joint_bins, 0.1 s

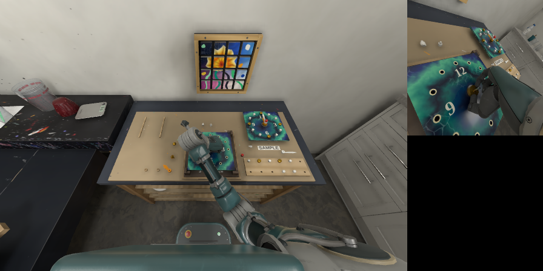R joints 15 -4 -34 103 -37 -115 77, 470 -40 858, 2 0 -100, 50 -87 1, 11, tips 17 28 107, 18 64 109, 6 45 63, -10 43 56, -22 42 51. Torso joints 743. Base. Head 0 54. Camera 126 -2 1455, 59 0 -81, 0 -100 0

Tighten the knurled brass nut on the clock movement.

128 128 129 129 128 128 128 0 128 128 128 128 128 128 128 128 128 128 128 128 128 128 128 128 128 128 128 128 128
